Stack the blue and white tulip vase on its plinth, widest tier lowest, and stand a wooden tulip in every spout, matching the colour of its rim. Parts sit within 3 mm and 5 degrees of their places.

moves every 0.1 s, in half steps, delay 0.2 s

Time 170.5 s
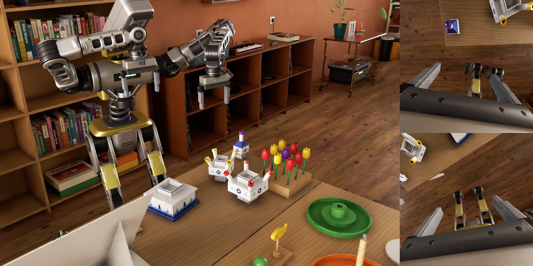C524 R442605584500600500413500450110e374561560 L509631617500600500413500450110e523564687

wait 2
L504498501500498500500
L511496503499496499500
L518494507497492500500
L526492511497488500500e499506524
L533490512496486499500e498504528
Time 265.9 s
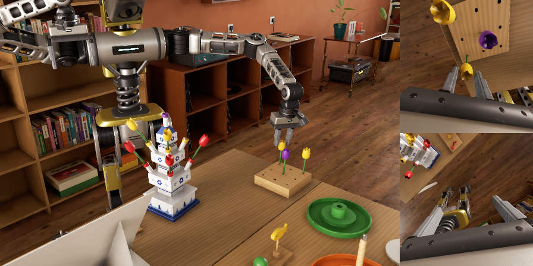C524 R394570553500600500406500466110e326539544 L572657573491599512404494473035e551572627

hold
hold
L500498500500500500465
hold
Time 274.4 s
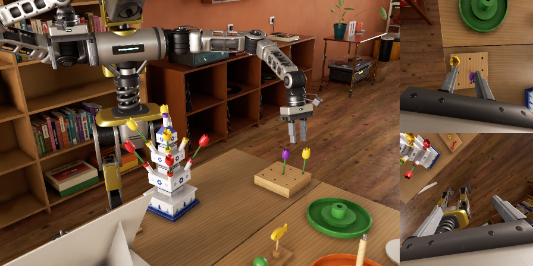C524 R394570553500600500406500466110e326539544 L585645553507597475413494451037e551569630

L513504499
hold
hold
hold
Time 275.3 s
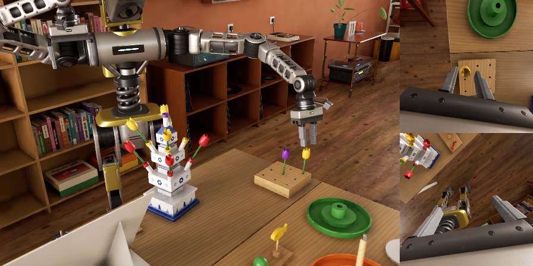C524 R394570553500600500406500466110e326539544 L592649553508597475414494450037e551571624

L497546501
L497536501
L500520500
hold
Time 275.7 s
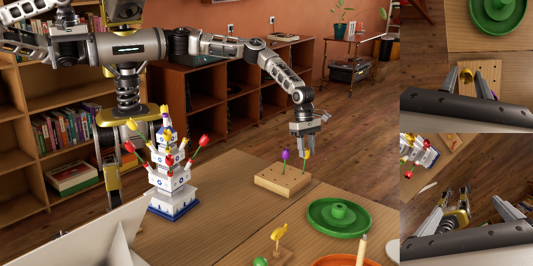C524 R394570553500600500406500466110e326539544 L591659553508597476414494449037e550576621

hold
L500500500498500499463
hold
hold
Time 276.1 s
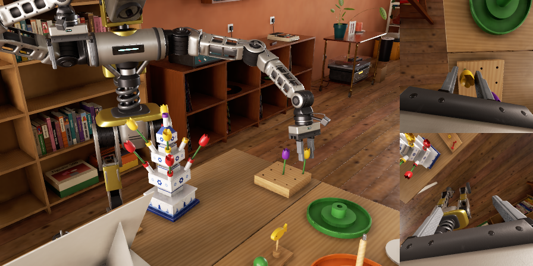C524 R394570553500600500406500466110e326539544 L591662553508597476414494449037e549577620

hold
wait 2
L500480500
L498460499
L491440492501500503500
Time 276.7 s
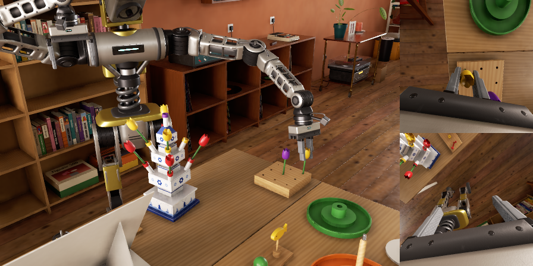C524 R394570553500600500406500466110e326539544 L591662553509596475414494449025e550577621

L475434483501498506500
L452428465499498509500e503464502
L435430453500496510500
L425432444499496512500
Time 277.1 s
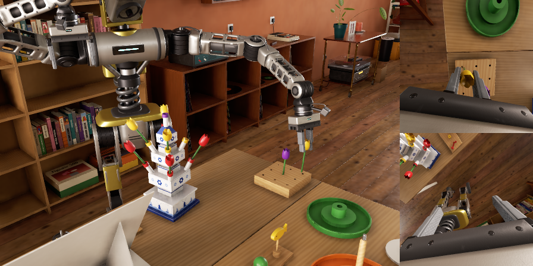C524 R394570553500600500406500466110e326539544 L588651551507597475414493449025e551573624

L421438442499498512500
L418438442498498513500
L418436447500498514500
L413436453501496513500
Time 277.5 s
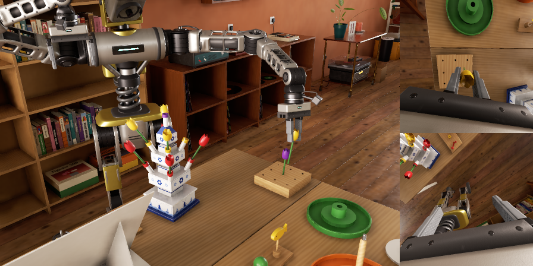C524 R394570553500600500406500466110e326539544 L573636540500597475416486447025e550567621

L412436459499496512500e494474474
L408436464498498513500e493472478
L408436471498498513500e494476481
L406436478499496512500e493474486
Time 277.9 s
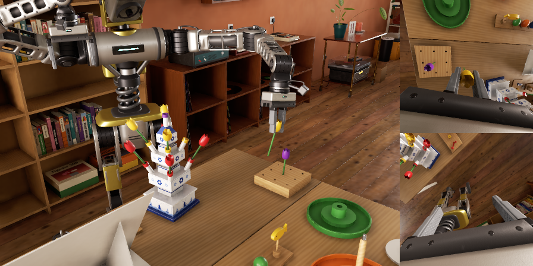C524 R394570553500600500406500466110e326539544 L555623530492596475419479445025e549562615

L404436485499496512500
L402438491499498512500
L401440496500498514500
L397446498500498514500
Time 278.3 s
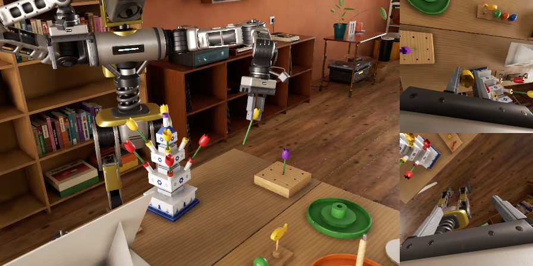C524 R394570553500600500406500466110e326539544 L535609525485595473423472443025e548557612

L393458500499496512500
L393480497499496512500e489484478
L400506495499498512500e488490475
L426524495500498510500
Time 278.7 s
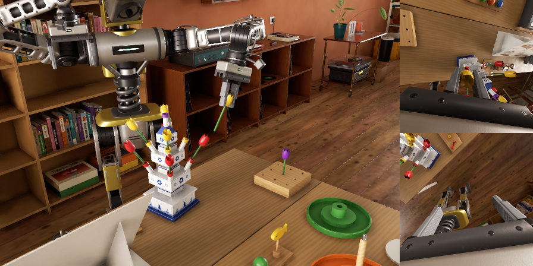C524 R394570553500600500406500466110e326539544 L513598525477593473427465442025e546553609

L458530498500498507500
L482520498
L496508499
hold
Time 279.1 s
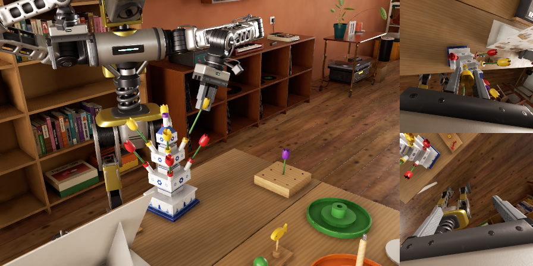C524 R394570553500600500406500466110e326539544 L497601524471592472431460440025e544553604

hold
L496512499
L488522499497500501500
L484528499
